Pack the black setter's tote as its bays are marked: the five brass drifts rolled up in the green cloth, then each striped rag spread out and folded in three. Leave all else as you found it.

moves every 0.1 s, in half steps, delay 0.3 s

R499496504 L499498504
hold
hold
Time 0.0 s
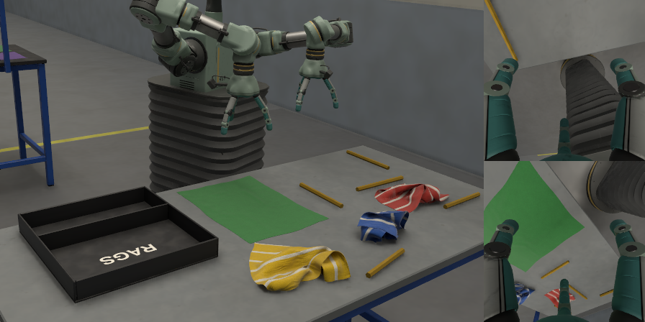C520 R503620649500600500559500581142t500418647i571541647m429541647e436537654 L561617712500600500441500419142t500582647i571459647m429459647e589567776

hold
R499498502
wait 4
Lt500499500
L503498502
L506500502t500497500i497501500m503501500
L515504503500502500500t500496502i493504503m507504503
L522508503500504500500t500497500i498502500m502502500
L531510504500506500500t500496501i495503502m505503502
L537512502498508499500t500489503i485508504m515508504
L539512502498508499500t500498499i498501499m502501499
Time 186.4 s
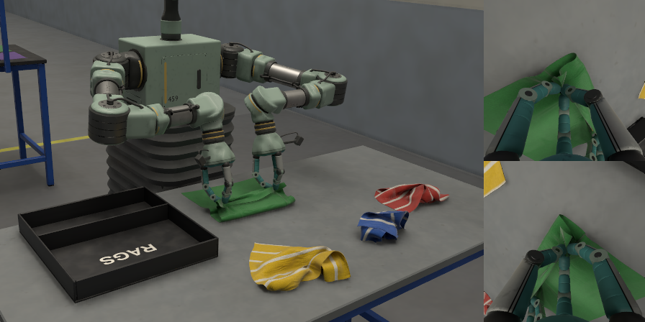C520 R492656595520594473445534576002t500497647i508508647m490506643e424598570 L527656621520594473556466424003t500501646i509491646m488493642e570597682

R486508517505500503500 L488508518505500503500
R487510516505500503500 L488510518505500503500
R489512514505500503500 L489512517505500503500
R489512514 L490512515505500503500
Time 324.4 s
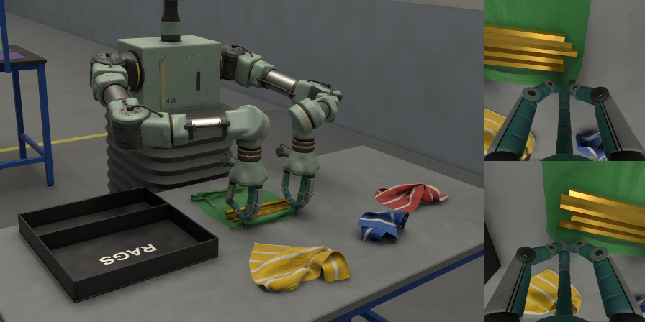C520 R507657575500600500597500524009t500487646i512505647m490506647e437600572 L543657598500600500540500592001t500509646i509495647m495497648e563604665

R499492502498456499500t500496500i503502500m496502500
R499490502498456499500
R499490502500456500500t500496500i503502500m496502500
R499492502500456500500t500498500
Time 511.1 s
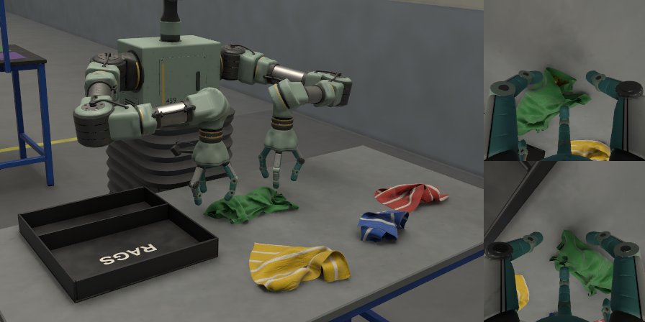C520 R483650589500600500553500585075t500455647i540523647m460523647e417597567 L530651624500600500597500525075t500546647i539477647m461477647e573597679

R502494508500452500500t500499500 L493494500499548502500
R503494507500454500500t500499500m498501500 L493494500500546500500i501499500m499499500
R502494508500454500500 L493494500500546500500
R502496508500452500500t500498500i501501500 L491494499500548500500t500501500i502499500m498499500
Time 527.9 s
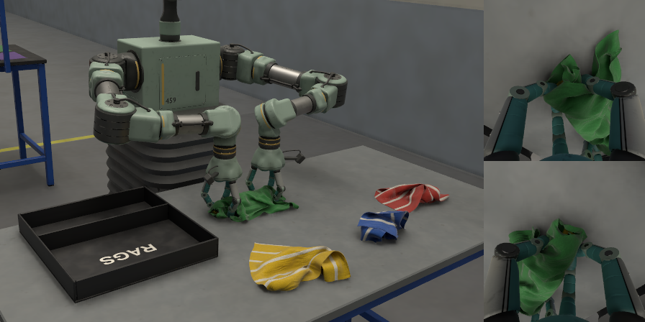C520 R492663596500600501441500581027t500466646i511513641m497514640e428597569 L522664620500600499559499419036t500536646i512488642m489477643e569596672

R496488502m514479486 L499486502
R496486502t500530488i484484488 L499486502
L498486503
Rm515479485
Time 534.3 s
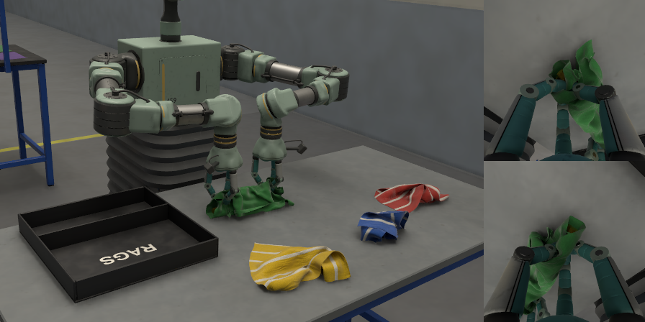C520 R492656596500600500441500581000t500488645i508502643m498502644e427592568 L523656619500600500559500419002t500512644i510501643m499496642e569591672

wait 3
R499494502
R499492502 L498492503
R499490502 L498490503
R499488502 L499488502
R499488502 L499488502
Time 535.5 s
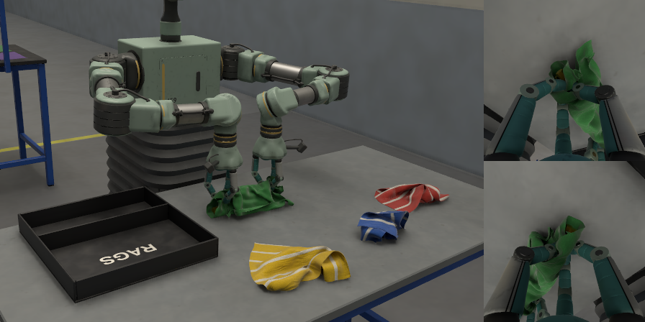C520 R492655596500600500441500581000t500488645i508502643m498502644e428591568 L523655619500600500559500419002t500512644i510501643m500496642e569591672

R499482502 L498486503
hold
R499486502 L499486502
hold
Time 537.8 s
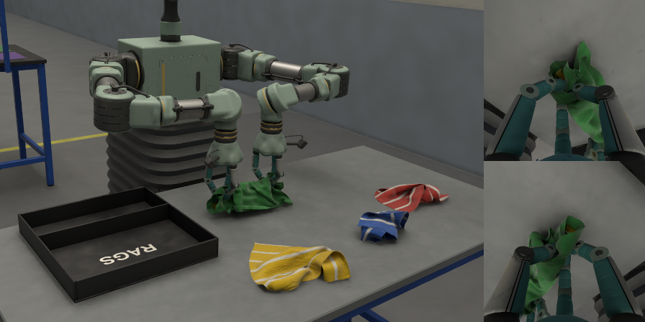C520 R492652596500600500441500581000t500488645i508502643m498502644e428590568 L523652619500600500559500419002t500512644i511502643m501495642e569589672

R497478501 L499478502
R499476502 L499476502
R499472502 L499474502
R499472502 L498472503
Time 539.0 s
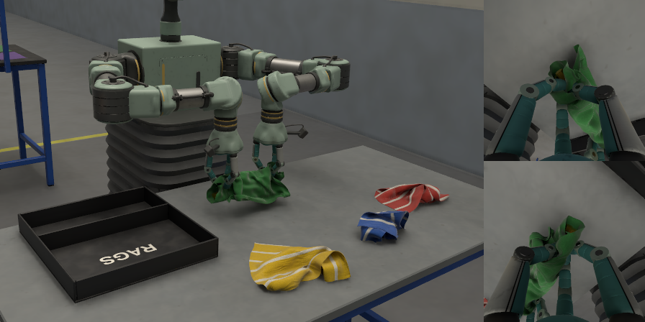C520 R492644596500600500441500581000t500488645i508502643m498502644e427584568 L523644619500600500559500419002t500512644i511502643m501495642e569583672

R491474511 L491474511
R491474513 L490474512
R491474513 L491476513
R491476513 L491476513
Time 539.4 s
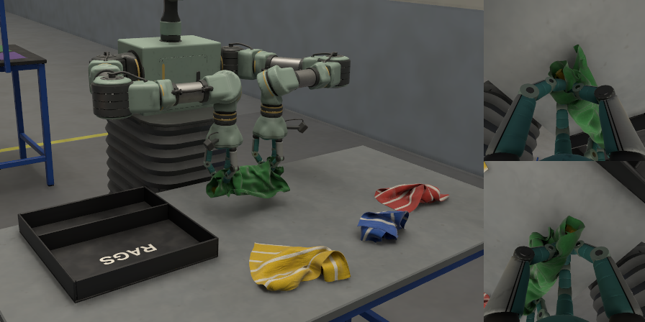C520 R491641597500600500441500581000t500488645i508502643m498502644e427582568 L522641620500600500559500419002t500512644i511502643m501495642e569581672

R490476512 L490476515
R489476514 L489476514
R489476514 L489476514
R489478514 L489478514
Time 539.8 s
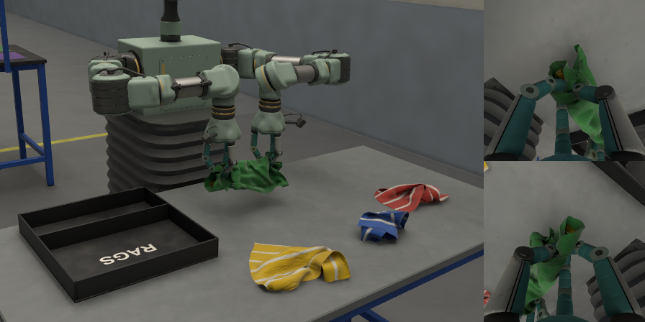C520 R490638599500600500441500581000t500488645i508502643m498502644e427580568 L521638622500600500559500419002t500512644i511502643m501495642e569579673

R490478515 L490478515
R490476515 L490478515
R490476515 L490476515
R490476515 L490476515
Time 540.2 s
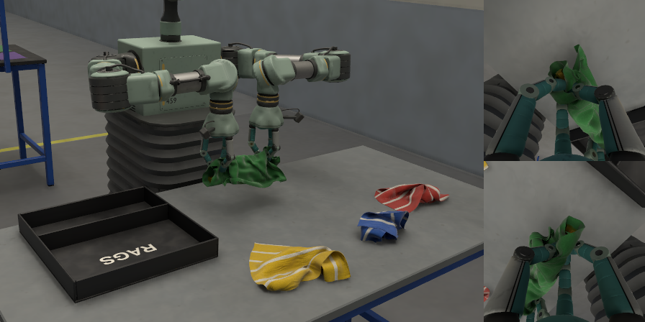C520 R489634601500600500441500581000t500488645i508502643m498502644e426578568 L519634624500600500559500419002t500512644i511502643m501495642e569577673

R490480512 L490478512
R491482511 L491482511
R492484509 L492484509
R495486508 L495486508
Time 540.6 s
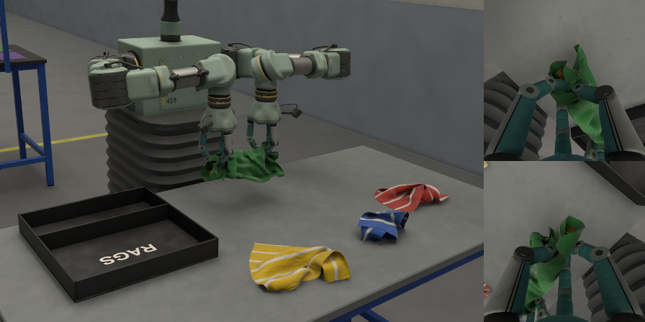C520 R487632603500600500441500581000t500488645i508502643m498502644e426576569 L518632626500600500559500419002t500512644i511502643m501495642e569576673

R496488507
hold
hold
L498494503
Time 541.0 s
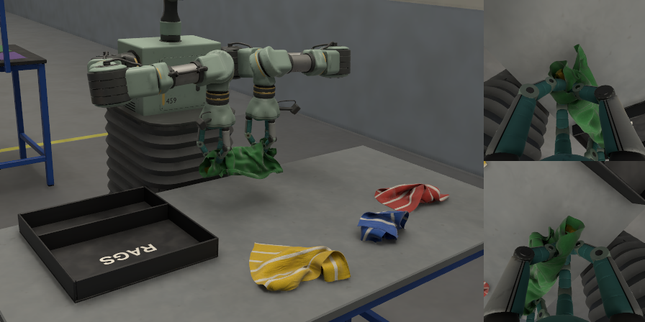C520 R486630604500600500441500581000t500488645i508502643m498502644e426575569 L517630627500600500559500419002t500512644i511502643m501495642e569575673

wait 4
B500502500
B500512500
B500526500
B500540500
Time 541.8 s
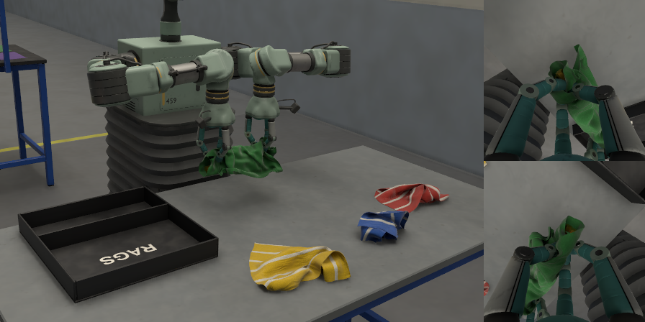C520 R486629604500600500441500581000t500488645i508502643m498502644e426575569 L517629627500600500559500419002t500512644i511502643m501495642e569574673

B500550500
B500555500
B500554500
B500549500
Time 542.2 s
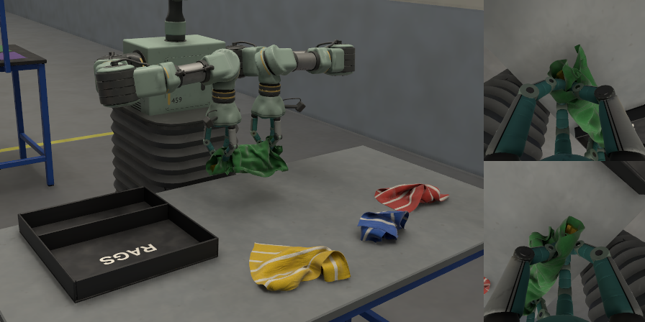C520 R496630611501600501441500581000t500488645i508502643m498502644e439575578 L526629634500600500559500419002t500512644i511502643m501495642e583575684

B500539500
B500525500
B500510500
hold
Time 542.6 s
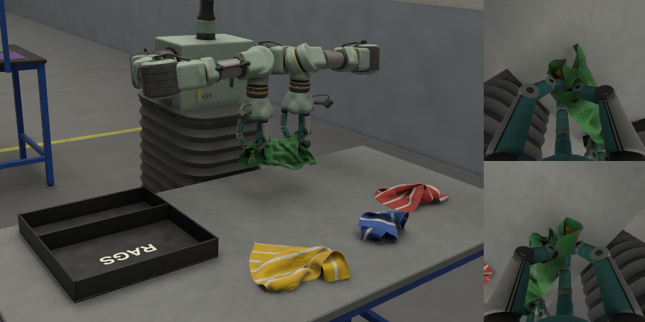C520 R516629625500600500441500581000t500488645i508502643m498502644e455575590 L546630649499600500559500419002t500512644i511502643m501495642e599574695

hold
hold
hold
hold
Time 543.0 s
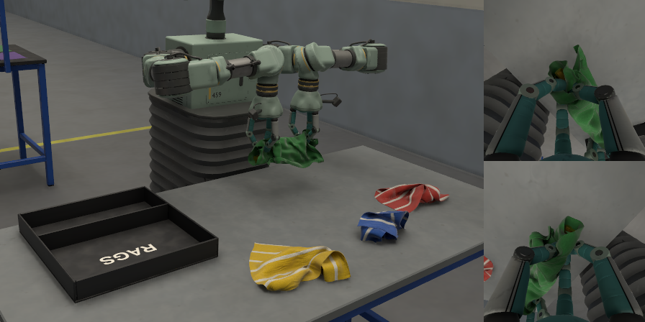C520 R518629627500600500441500581000t500488645i508502643m498502644e457575592 L548629650500600500559500419002t500512644i511502643m501495642e601574696

hold
hold
hold
hold
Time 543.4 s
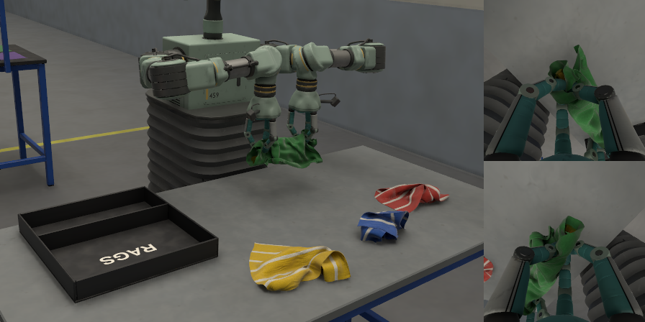C520 R518629627500600500441500581000t500488645i508502643m498502644e457575592 L548629650500600500559500419002t500512644i511502643m501495642e601574697

hold
hold
hold
R500496500 L500496500
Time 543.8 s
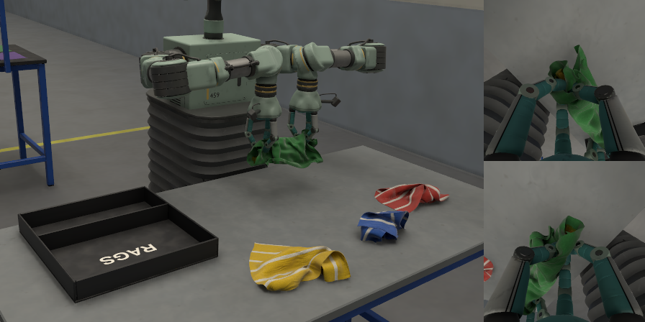C520 R518629627500600500441500581000t500488645i508502643m498502644e458575592 L549629650500600500559500419002t500512644i511502643m501495642e601574697

R502500497 L502500497
R507506490 L507506490
R510512485 L511512486
R515518481 L516518479
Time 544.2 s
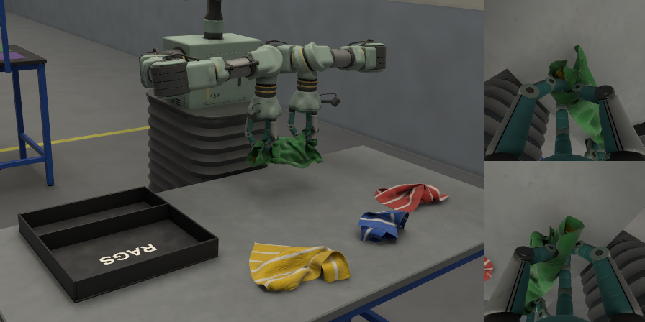C520 R518629627500600500441500581000t500488645i508502643m498502644e458575592 L549630650500600500559500419002t500512644i511502643m501495642e601574697

R517522478 L518522476
R519524474 L520524473
R520524473 L520526473
R520524473 L520524473
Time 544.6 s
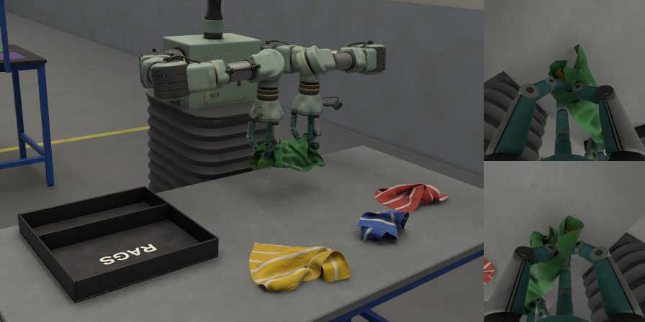C520 R520632625500600500441500581000t500488645i508502643m498502644e458576592 L550632648500600500559500419002t500512644i511502643m501495642e601576696

R519526471 L520524473
R517526473 L520524473
R519524474 L520526473
R519522474 L520524473
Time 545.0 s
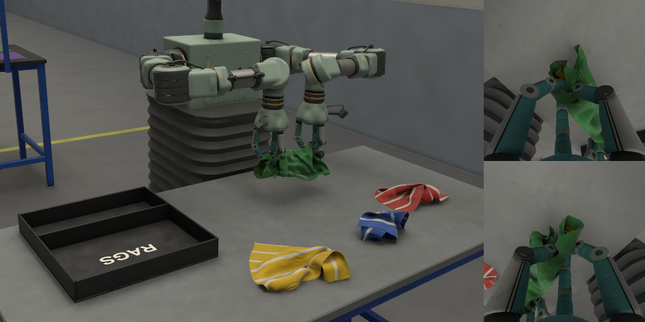C520 R523637620500600501441500581000t500488645i508502643m498502644e459579592 L554637643500600500559501419002t500512644i511502643m501495642e601578695

R519522474 L519524474
R518524476 L518522476
R517524478 L517524478
R511526483497500501500 L513526484
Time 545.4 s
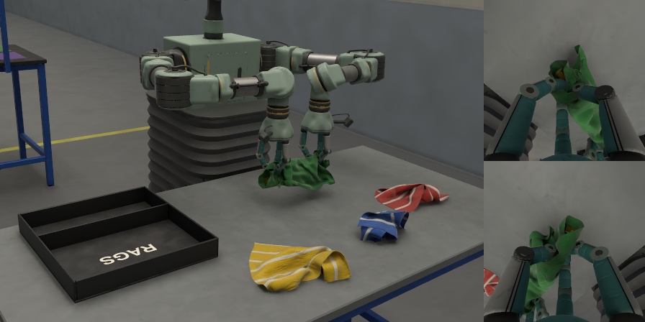C520 R527642615500600501441500581000t500488645i508502643m498502644e460582592 L557642638500600500559500419002t500512644i511502643m501495642e600581694

R505528492 L508528491
R500530500 L500530500
R496528507 L496528507
R490522512 L491522513
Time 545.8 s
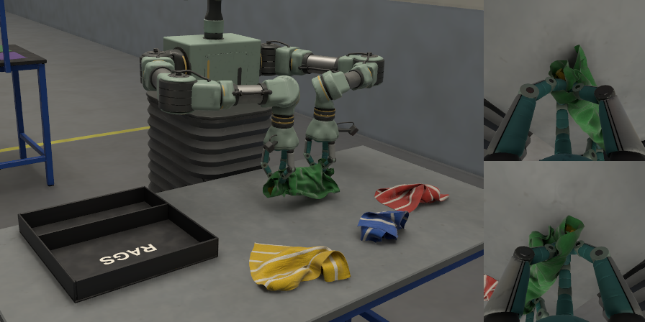C520 R530647611500600500441500581000t500488645i508502643m498502644e462584592 L560647634500600500559500419002t500512644i511502643m501495642e600584693

R486516517 L489516517
R485510519 L485512519
R484506521 L484506521
R484504521 L484504521
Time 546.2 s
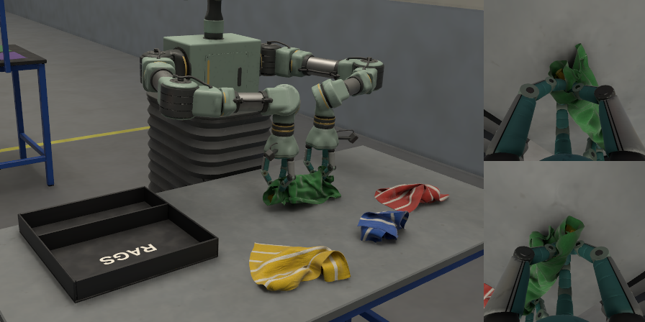C520 R530652611500600500441500581000t500488645i508502643m498502644e462588592 L560652634500600500559500419002t500512644i511502643m501495642e600587693

R485502519 L487502520
R488502518 L488502518
R489504517 L489504517
R491506513 L490506512
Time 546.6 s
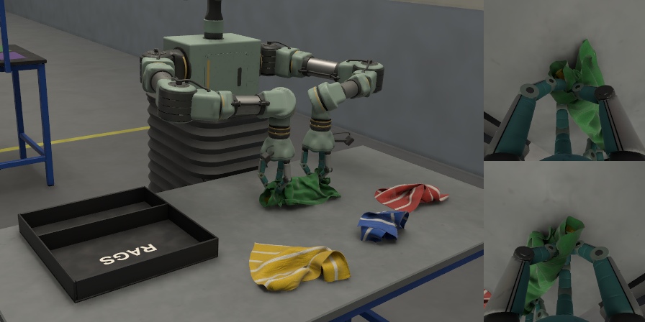C520 R527654614500600499441500581000t500488645i508502643m498502644e461590592 L558655637500600500559500419002t500512644i511502643m501495642e600589693

R492508509 L492510509
R494510506 L496512507
R497510505 L497510505
R498508503 L498506503
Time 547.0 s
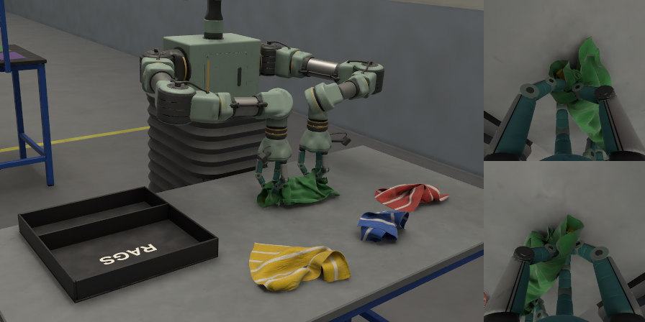C520 R526656617500600499441500581000t500488645i508502643m498502644e460591592 L557656639500600500559500419002t500512644i511502643m501495642e601590694

L498504503
L498504503
hold
hold
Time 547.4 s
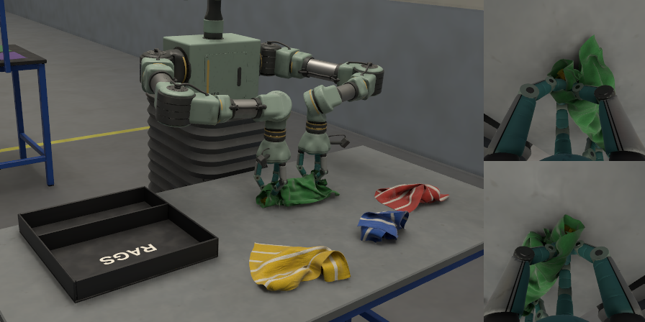C520 R525658617500600499441500581000t500488645i508502643m498502644e460592592 L556657640500600500559500419002t500512644i511502643m501495642e601592694

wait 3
R499494502 L499494502500500500500
hold
hold
R499496502 L499496502
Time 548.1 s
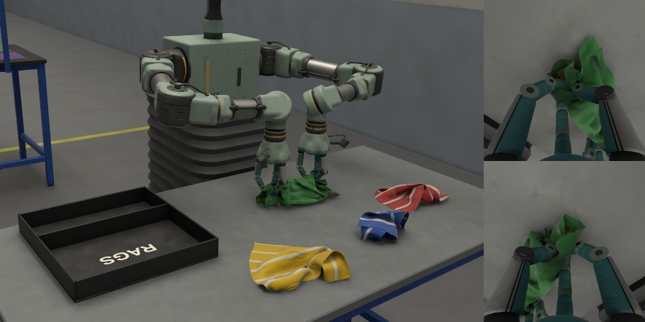C520 R525658617500600499441501581000t500488645i508502643m498502644e460592592 L556657640500600500559500419002t500512644i511502643m501495642e601592694

R498494503 L498494503i472508481
hold
hold
R499496502 L499496502
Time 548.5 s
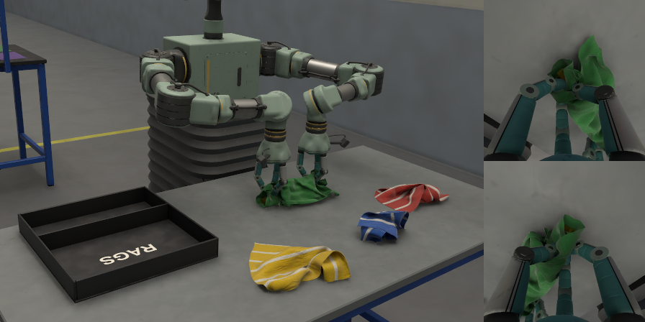C520 R525657617500600500441500581000t500488645i508502643m498502644e460592592 L556657640500600500559500419002t500512644i511502643m501495642e601591694

Ri477489482m525484477
R499500502t500520488i478490483m524485478 L499502502
R498504503t500518489i479491485m523486480 L498506503i474507482m518515483
R496506502t500513493i485494491m517489487 L498508503t500485491i478505487m513513488
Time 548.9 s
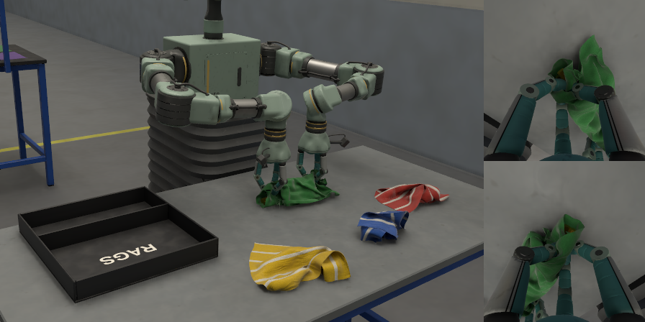C520 R525657617500600499441500581000t500488645i508502643m498502644e460592592 L556657640500600500559500419002t500512644i511502643m501495642e601591694

R496508502t500511495i488496493m514490490 L499510504t500487493i480504489m511512490
Rt500508496i491497495m510493493 L499510504t500489495i483502493m507510494
R497508501502500501500t500503499i498501500m499499498 L499512504t500497499i493496499m496503500
Rt500496501i506506502m488505501 Lt500505502i503490503m486497504
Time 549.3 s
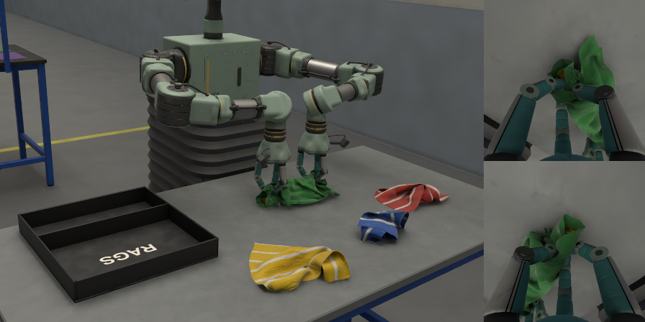C520 R525658617500600499441501581000t500487645i508502643m498502644e460592592 L556657640500600499559499419003t500512644i511502643m501495642e601592694

R497510501t500496502i505506503m488505502 L498514503m485497504
Rt500489502i510507502m483508502 Lt500512503i508489503m481495504
R496510502502500501500t500491503i505503502m492504502 Lt500511504i505495502m485496504
Rt500484503i507504501m492505501 L499514504504500501500t500517504i507496501m481493504
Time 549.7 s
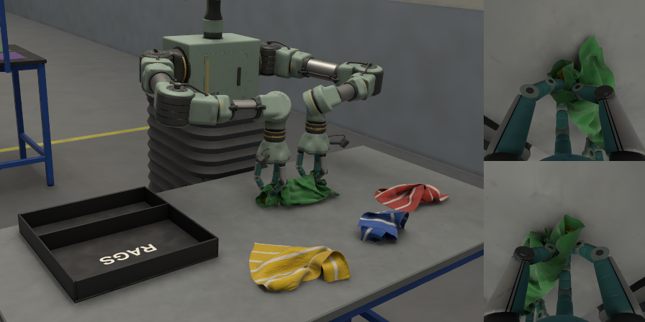C520 R525658617500600499441501581003t500488644i510504644m495504644e460592592 L556658640500600499559499419004t500511644i511498644m497494643e601592694

R499504502i503502500m498502500 Li503499500
Rt500490500i505503500m495503500 L498512503t500506500i506498500m477490505
R499498502t500500499m498501500 Lt500499499i503499500m477490506
Rt500500499i506503500m495503500 Lt500501499i506497500m474488505
